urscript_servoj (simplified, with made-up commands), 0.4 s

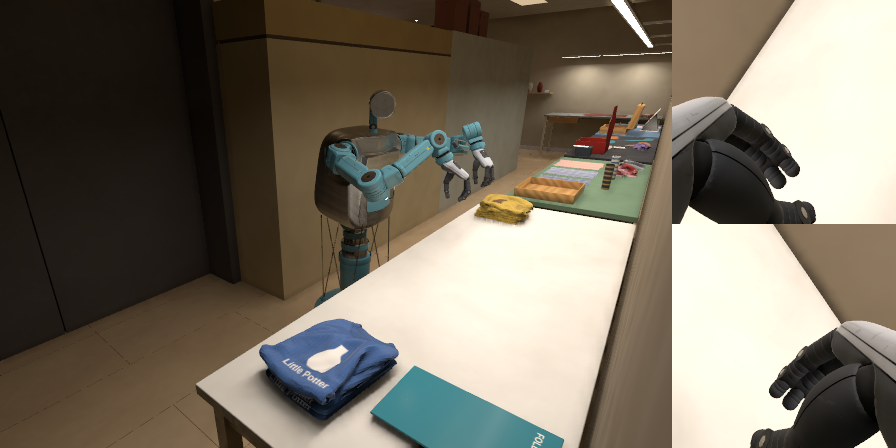R joints 86 30 -51 101 60 -98 36, 560 -128 1012, -10 -4 -99, 93 34 -10, 30, tips 15 24 124, 21 69 126, 4 69 126. L joints 96 37 -66 101 69 -88 40, 560 136 1013, -10 4 -99, -93 34 10, 24, tips 15 -28 125, 21 -66 126, 4 -66 125. Torso joints 230. Base. Camera 1108 -1490 1413, -60 72 -34, 77 63 -1
right: servoj([1.4994, 0.5295, -0.8976, 1.7706, 1.0513, -1.7134, 0.6353])
right: rq_move(175)
right: set_thumb([0.015, 0.024, 0.124])
right: set_index([0.021, 0.069, 0.126])
right: set_middle([0.004, 0.069, 0.126])
left: servoj([1.6814, 0.6375, -1.1549, 1.7708, 1.2073, -1.5367, 0.7031])
left: rq_move(192)
left: set_thumb([0.015, -0.028, 0.125])
left: set_index([0.021, -0.066, 0.126])
left: set_middle([0.004, -0.066, 0.125])
set_torso([0.230])
set_base([0.000, 0.000, 0.0000])

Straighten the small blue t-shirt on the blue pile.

right: servoj([1.4990, 0.5307, -0.8969, 1.7722, 1.0517, -1.7135, 0.6356])
right: set_thumb([0.015, 0.024, 0.125])
left: servoj([1.6820, 0.6369, -1.1550, 1.7716, 1.2074, -1.5377, 0.7042])
left: rq_move(193)
left: set_thumb([0.015, -0.028, 0.124])
set_base([-0.006, -0.126, 0.0000])
